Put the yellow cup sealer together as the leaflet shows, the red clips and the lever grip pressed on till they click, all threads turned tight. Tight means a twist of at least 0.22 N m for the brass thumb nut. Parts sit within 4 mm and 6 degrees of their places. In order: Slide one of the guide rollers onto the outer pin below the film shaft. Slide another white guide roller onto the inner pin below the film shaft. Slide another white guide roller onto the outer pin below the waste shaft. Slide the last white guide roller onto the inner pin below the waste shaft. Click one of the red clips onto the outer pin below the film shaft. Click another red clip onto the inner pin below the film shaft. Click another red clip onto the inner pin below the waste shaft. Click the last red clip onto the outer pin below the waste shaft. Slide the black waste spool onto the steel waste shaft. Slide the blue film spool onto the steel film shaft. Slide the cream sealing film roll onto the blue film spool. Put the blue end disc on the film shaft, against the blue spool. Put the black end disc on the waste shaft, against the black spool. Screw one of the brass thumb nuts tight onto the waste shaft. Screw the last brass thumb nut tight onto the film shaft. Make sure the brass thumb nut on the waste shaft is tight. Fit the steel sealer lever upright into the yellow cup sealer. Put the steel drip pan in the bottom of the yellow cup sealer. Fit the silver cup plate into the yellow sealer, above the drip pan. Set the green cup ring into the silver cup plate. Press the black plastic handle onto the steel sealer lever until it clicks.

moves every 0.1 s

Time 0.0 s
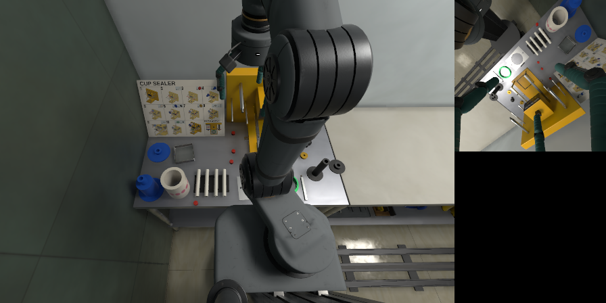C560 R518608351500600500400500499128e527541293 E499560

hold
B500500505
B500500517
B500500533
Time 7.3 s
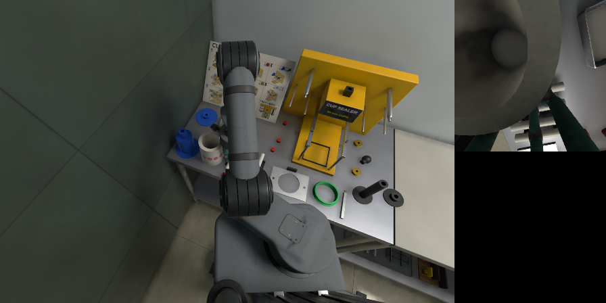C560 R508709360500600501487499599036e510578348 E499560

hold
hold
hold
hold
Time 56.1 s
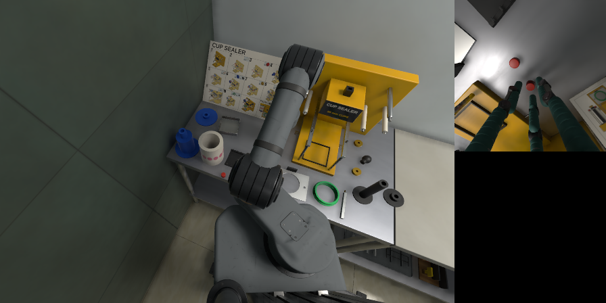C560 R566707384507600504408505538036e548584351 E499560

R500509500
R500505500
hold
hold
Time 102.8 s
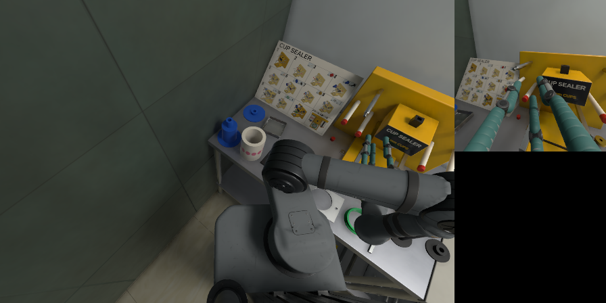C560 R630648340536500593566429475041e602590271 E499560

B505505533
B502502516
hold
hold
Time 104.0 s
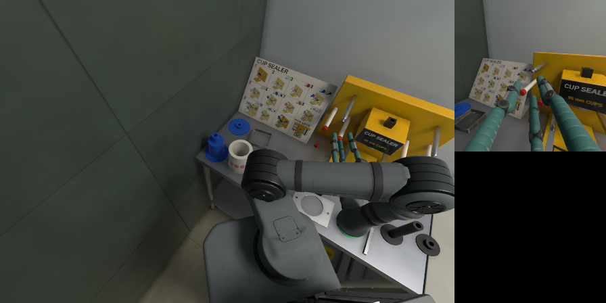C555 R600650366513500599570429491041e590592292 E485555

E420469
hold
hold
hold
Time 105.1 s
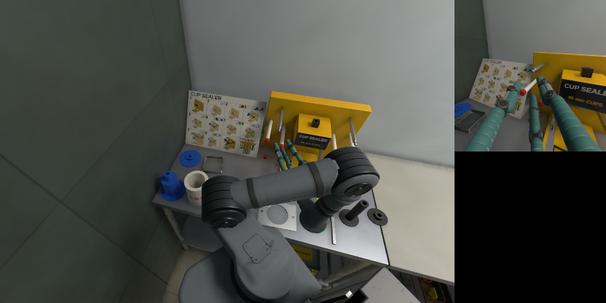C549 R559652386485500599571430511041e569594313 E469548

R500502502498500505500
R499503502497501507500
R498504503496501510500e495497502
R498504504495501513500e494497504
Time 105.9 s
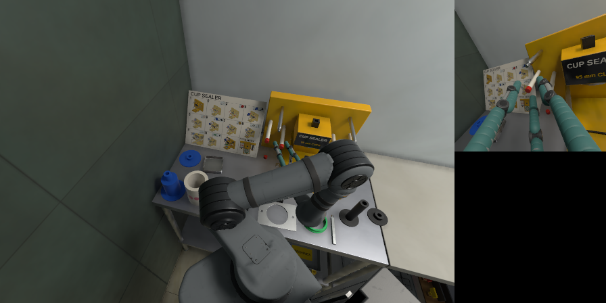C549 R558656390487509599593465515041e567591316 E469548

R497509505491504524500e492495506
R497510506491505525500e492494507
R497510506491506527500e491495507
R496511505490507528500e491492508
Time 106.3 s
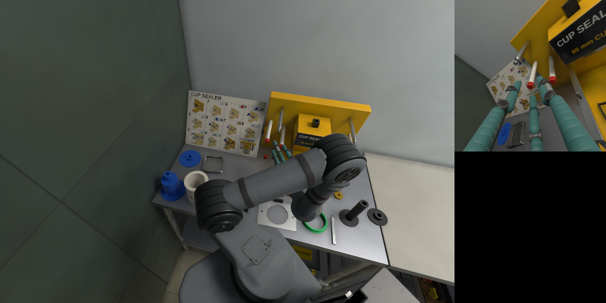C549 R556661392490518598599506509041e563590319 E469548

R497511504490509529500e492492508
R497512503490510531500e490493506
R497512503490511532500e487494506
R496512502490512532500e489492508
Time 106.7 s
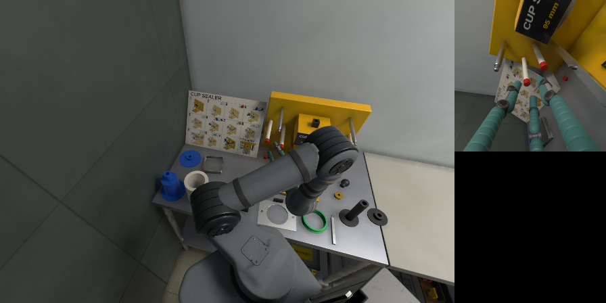C549 R555666394494528596586551490041e559587322 E469548

R496513501490513532500e490492507
R496513500490515532500e486492506
R496512499490516532500e485491506
R495512498491517533500e487491506
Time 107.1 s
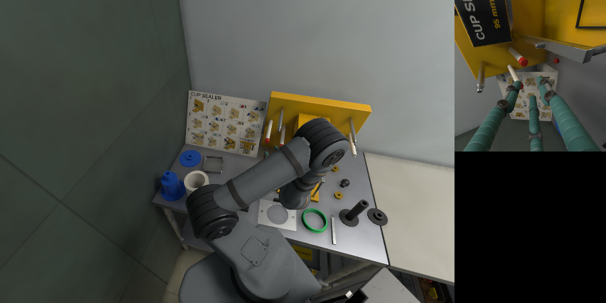C549 R553672393499540592547581465041e554584325 E469548

R495512498492518532500e489493507
R495512497492518531500e489493506
R495511495492519530500e488493505
R495510494493519528500e488492504
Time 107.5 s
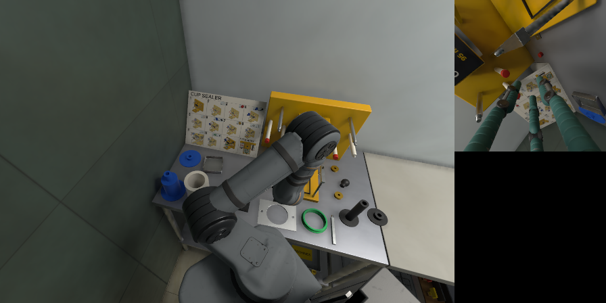C549 R551677392503550586495586450041e549581327 E469548

R495510494493519527500e488493504
R495510494494519526500e488494503
R495509494495520524500e487493503
R495508493495519523500e488493502
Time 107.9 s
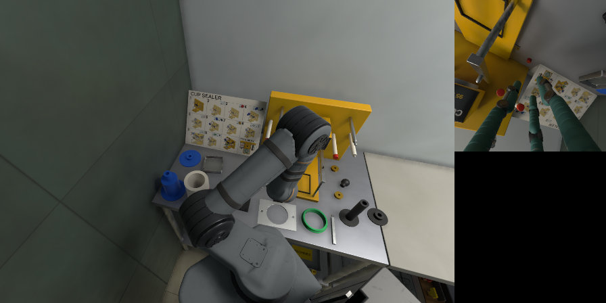C549 R549681389506559581450571452041e544579328 E469548

R495507493495518520500e490494503
R496507493496517518500e491495503
R497506494497515516500e493498502
R496506494497514515500e493498501
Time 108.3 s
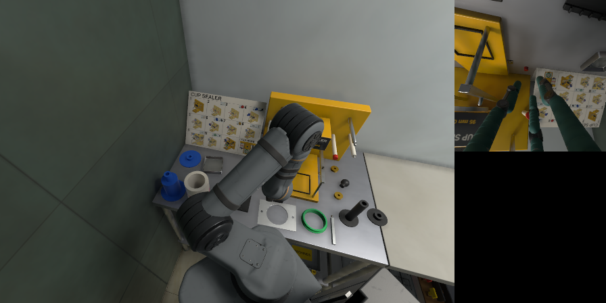C549 R547684386509565575422552464041e541577329 E469548

R497504495497513513500e492497501
R497503495498510510500e495497501
R497502496499508508500e497499500
R498502497499507506500e496498501
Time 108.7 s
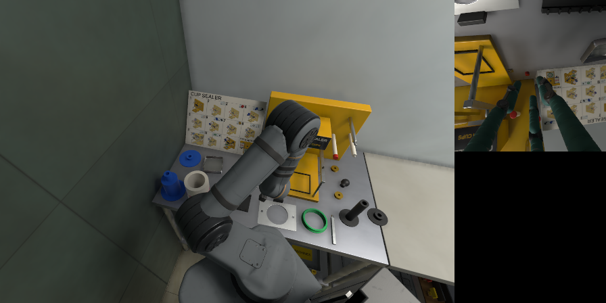C549 R546685384510568572411538476041e538576329 E469548

R499502498499505504500
R499501499499502502500
hold
hold
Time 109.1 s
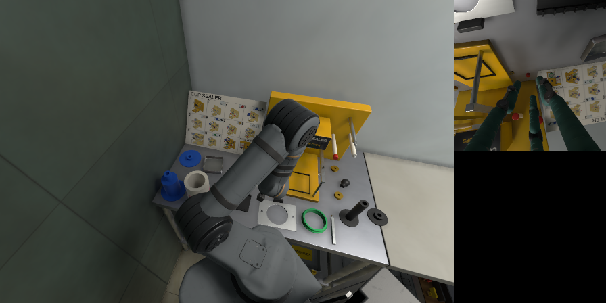C549 R546685383510569571409536478041e538576330 E469548

R504507513
R508514528
R511519540
R512521545e500522531
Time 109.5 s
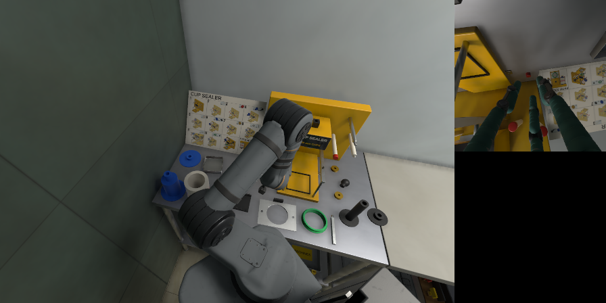C549 R549692396510570571409536478041e539581338 E469548

R512522547e499524532
R512521546e501525531
R510520539e502523525
R507518529
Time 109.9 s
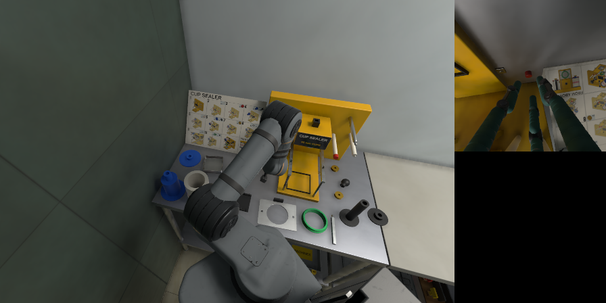C549 R554701415510570571409535478041e539591351 E469548

R504512517
R502507509
R500504504
hold
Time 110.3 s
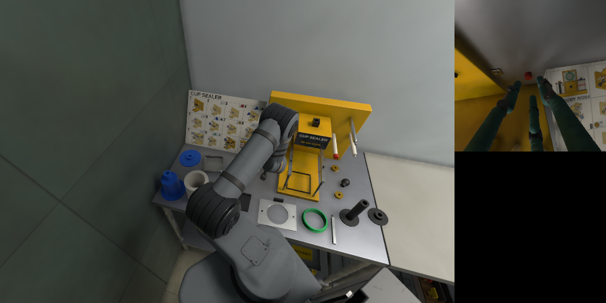C549 R555703419510569571409536478041e539595356 E469548

hold
hold
hold
R502506507
R503513514500501501500
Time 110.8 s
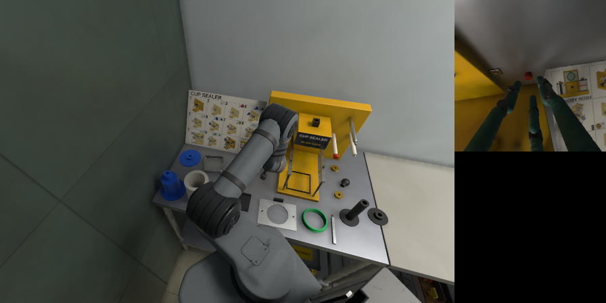C548 R555705421510569571409536478041e539596357 E469548

R502516515
R502513513500500500500
R502509509
R501506506
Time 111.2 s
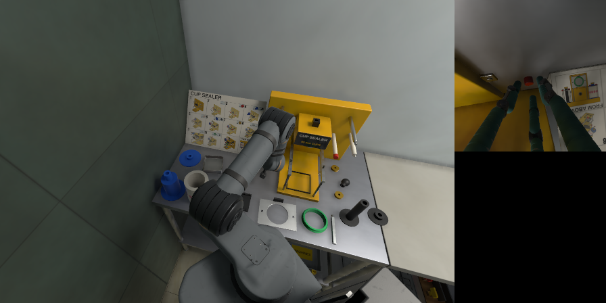C549 R556710426510569571409535479041e540602361 E469548

R500503504
hold
hold
R500500499500500500480
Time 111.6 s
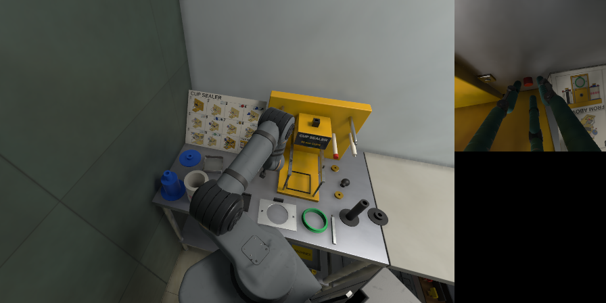C549 R556711427510569571409535479041e540603361 E469548

hold
R500500500
hold
hold
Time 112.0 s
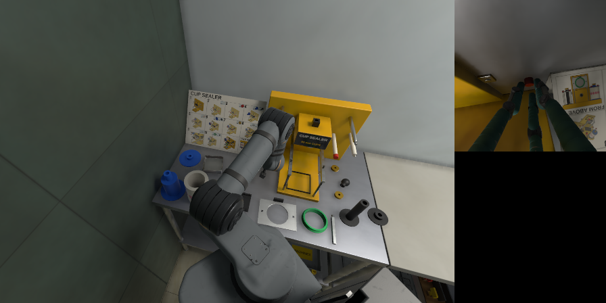C549 R556711427510570571409535479026e540603361 E469548

hold
R501500500500500500493
R500500500500500500504
R500500500
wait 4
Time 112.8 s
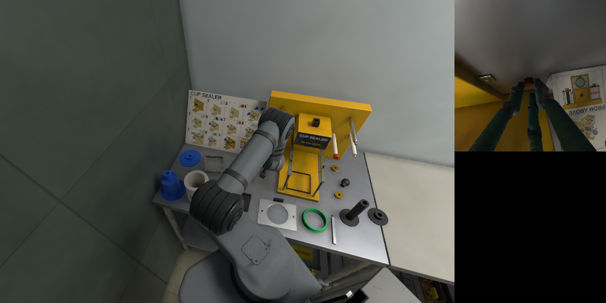C549 R556711427510570571409535479025e540603361 E469548

R494498491
R488496481
R485497476
R485499475
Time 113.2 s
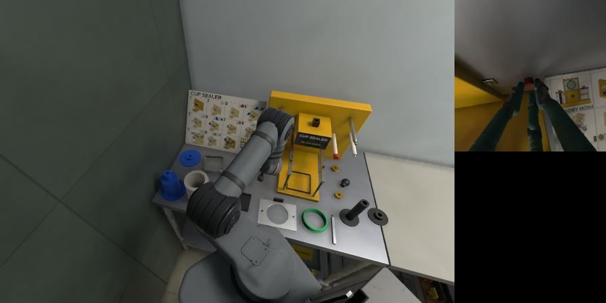C549 R552710420510569571409535479025e538601358 E469548

R485500475
R484500475
R484500475
R485500475
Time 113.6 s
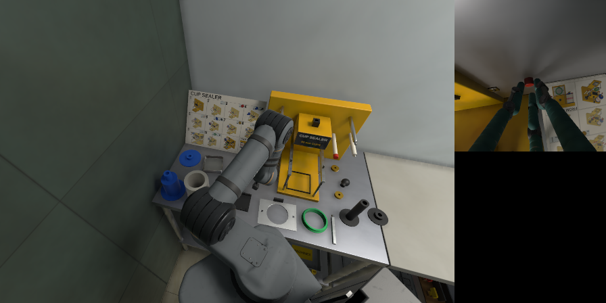C549 R545709409510569571409535479025e536600354 E469548

R485500476
R485501477
R487502480
R491503485500500500515
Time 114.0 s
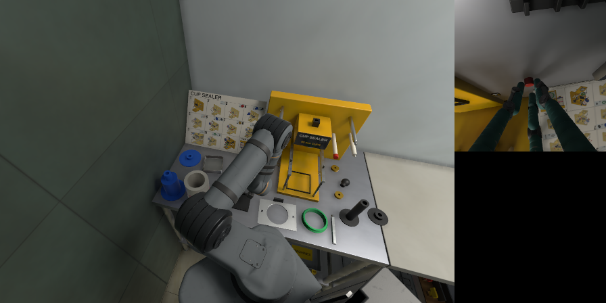C549 R539710399510569571409535479025e535600350 E469548

R496503492e494503492
hold
hold
hold
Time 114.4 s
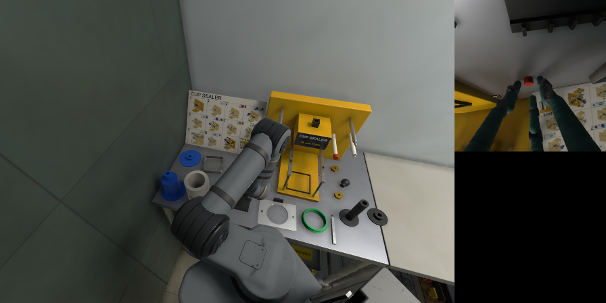C549 R538711397510569571409536479041e534601348 E469548

hold
hold
hold
R495487493500498500496
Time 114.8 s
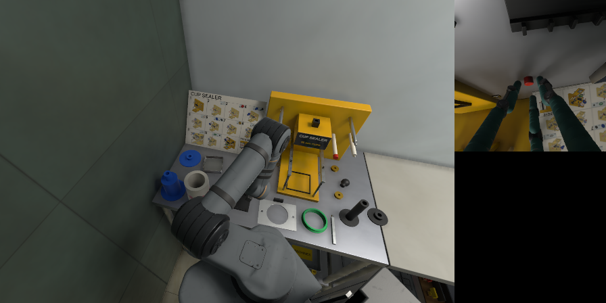C549 R538711397510569571409535479041e533601347 E469548

R490474489501494499500
R483469498503489498500
R478471512504484497500
R476474519504482497500
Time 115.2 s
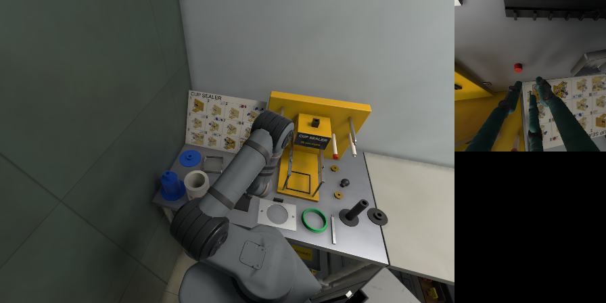C548 R531699397501567574414539466037e532591344 E469548

R476477518505481497500
R476478515505481497500e496489496
R477479513505482496500
R477481510505482496500
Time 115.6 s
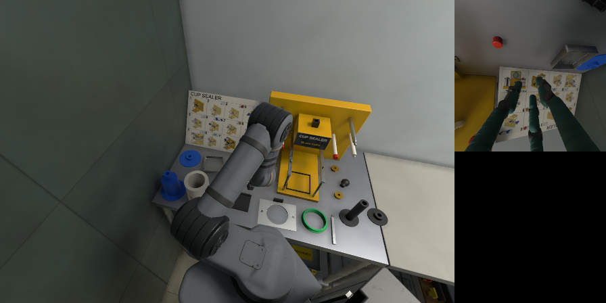C549 R520689403484562576429546447037e529585343 E469548

R477483509505482496500
R478484507505482495500
R478485505504482495500
R479486503504482495500
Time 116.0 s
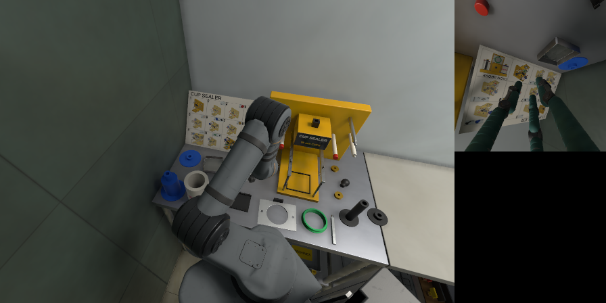C549 R511682406468559574449555434037e528581343 E469548

R480488502505482495500
R481489501505483494500
R482490499504483494500
R483491497504482494500
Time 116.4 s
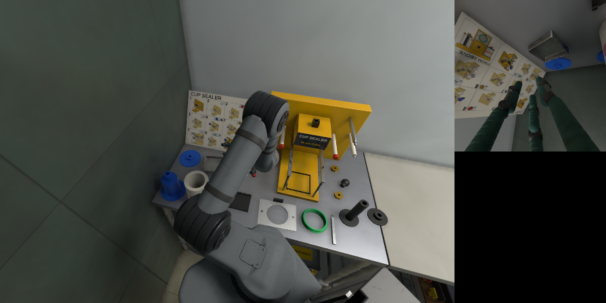C549 R502677407455559567473563427037e526578343 E469548

R485493496504482494500
R486494495504483494500e497498500
R488495494504483494500
R489496493504483493500
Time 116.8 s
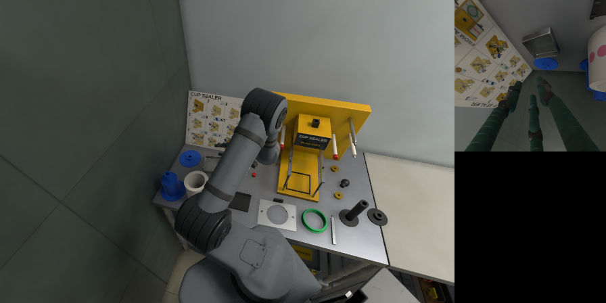C549 R496675404444560557499568427037e525576344 E469548

R491498493504483493500
R492500492504483493500
R494500492504483493500
R495501491504483492500
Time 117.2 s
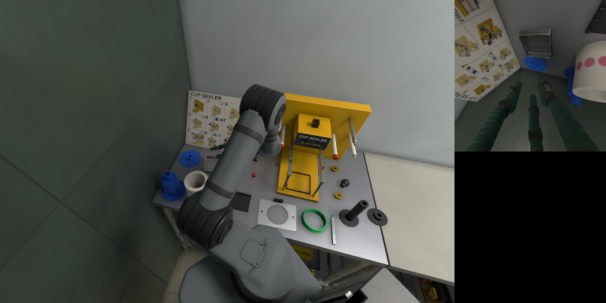C549 R492674401437563545525571435037e524575345 E469548

R497503491504483492500
R499504491504484492500
R501504491504484492500
R503505491504483492500
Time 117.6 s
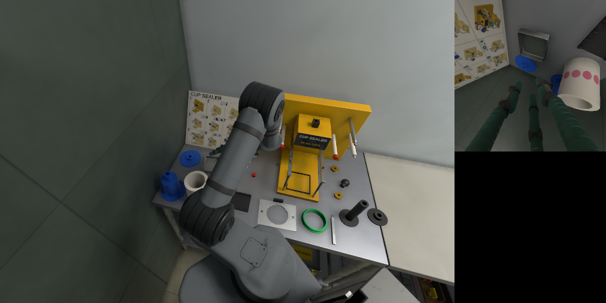C549 R492676397436569534549570448037e524574347 E469548

R504506491504483492500
R506508492504484492500
R507508492504484491500
R509508492503484491500
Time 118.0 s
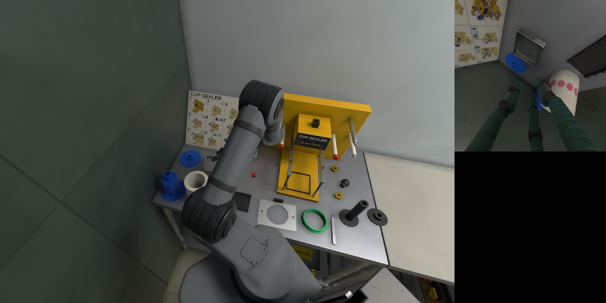C549 R494679393438575522568566467037e524574349 E469548

R511508494503484491500
R513510495503484491500e498504504
R514510495504484491500
R516509495504484490500
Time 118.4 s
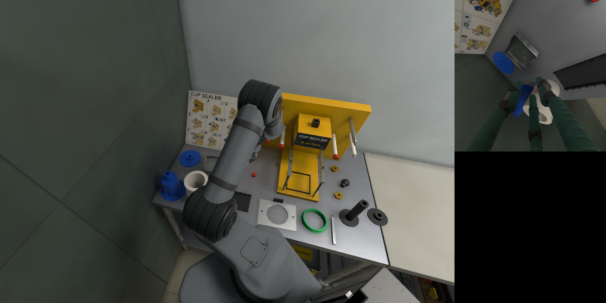C549 R500683390445583512582556489037e523575351 E469548

R517510497503484490500
R519510499503484490500
R520510499503485490500
R520510500503485490500
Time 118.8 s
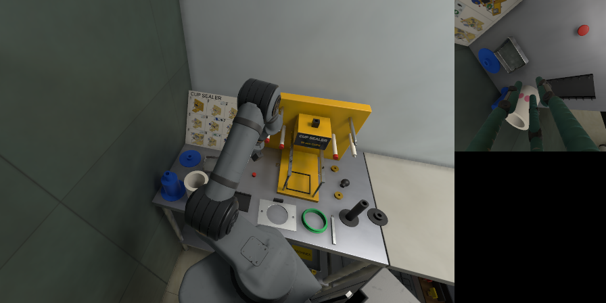C549 R508687390456590504589543513037e523576353 E469548

R522510501503484490500
R523509503503484490500
R524509504503484489500
R525509505503485489500
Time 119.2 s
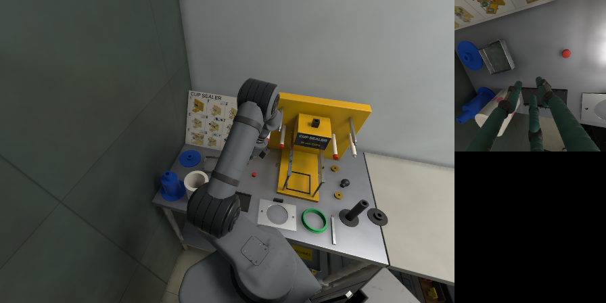C549 R518691391470595499589529536037e523577356 E469548

R525509506503485489500
R526508508503485489500
R527508509503485489500
R527509510503485489500
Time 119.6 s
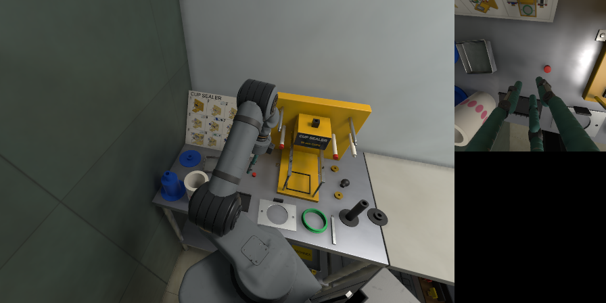C549 R529695394486599498581513557037e523579359 E469548

R526510511503486489500
R519515509502489491500
R512519506501493494500
R505517502
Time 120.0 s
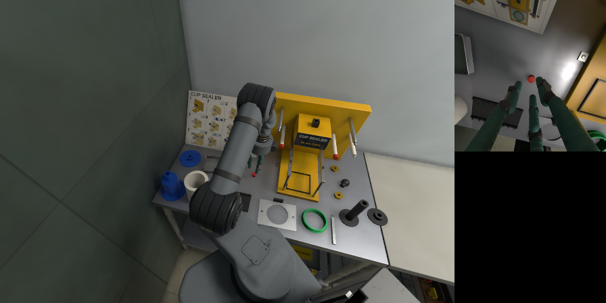C549 R538701398498600499571502570037e524584362 E469548

R502511500501499499500
R500505499
hold
hold
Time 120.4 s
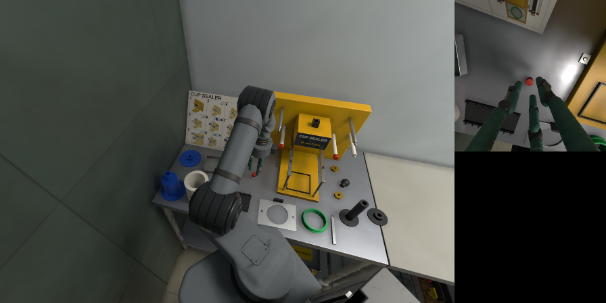C549 R538704398499600500571501571037e524586363 E469548

R500500501
R500502500
R498509499
R497516499500501499500
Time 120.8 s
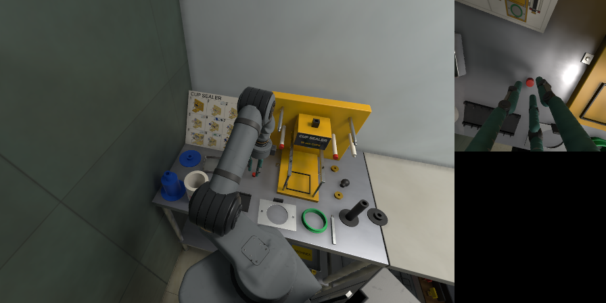C549 R538707398499600500571501571037e524587363 E469548

R498519500
R499518500
R500513500
R500509500501500500500
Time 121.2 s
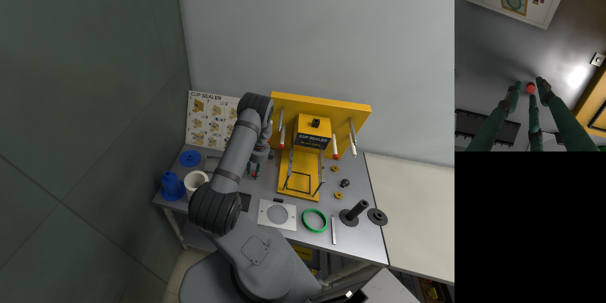C549 R537714398500600500571500570037e524593365 E469548

hold
R500501499
hold
R500500500500500500464
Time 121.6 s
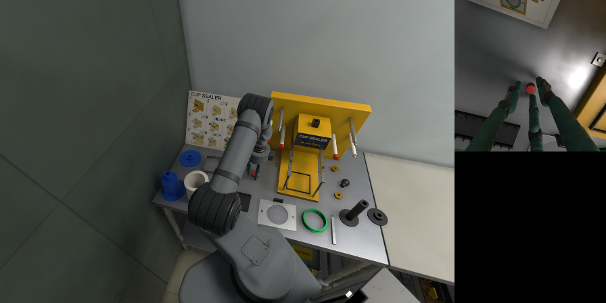C549 R537714397500600501571500570037e524593365 E469548

hold
hold
hold
hold
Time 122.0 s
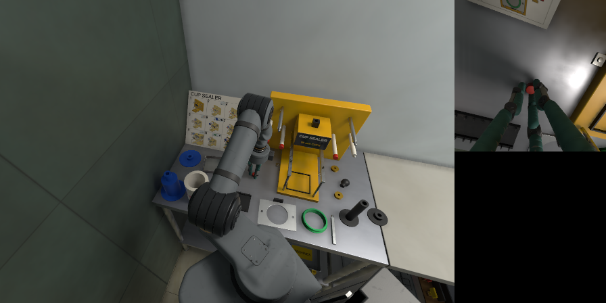C549 R537714397500600501571500570020e524593365 E469548

hold
hold
hold
hold
hold
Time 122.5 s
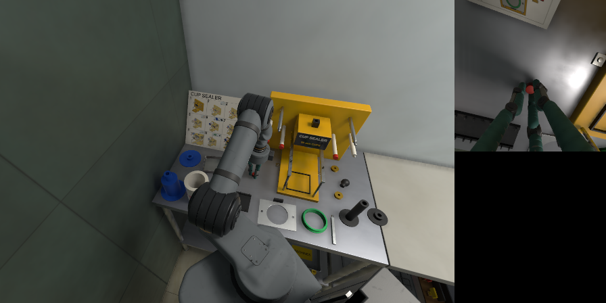C549 R537714397500600501571500570019e524593365 E469548

R500485500
R500470498
R499462486499501502500
R499462473498502505500
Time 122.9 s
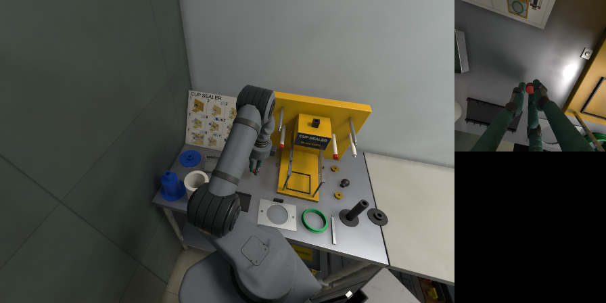C549 R537702394498600501572501569019e523584361 E469548

R499466463498503507500
R498470456498504510500
R498473453499505512500e514476467
R498474453500506514500e517479465
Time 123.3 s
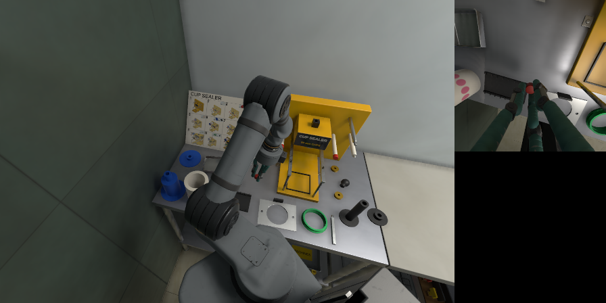C549 R537689375484599501575512565019e527571347 E469548

R499475458502506516500e520483466
R501475465504507517500e523487469
R503477474507507516500e526489474
R505479482509506515500e524493476
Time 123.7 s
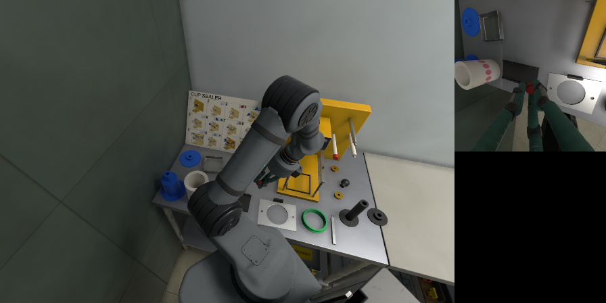C549 R537678361463592512577523559019e535564333 E469548

R509481490511506513500e524497479
R512483495513507511500
R516485501515507509500
R520486505516507508500
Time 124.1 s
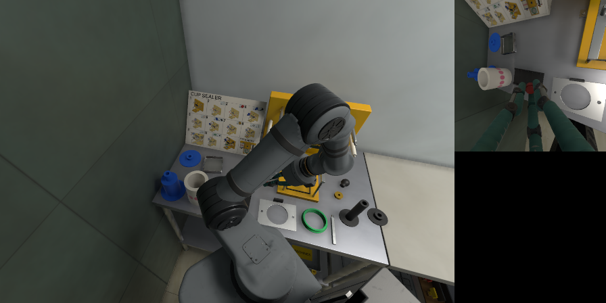C549 R543671360452581534579523556019e545563324 E469548

R525488508516507506500
R527489509516508504500
R530491510516508502500
R533491512517508501500
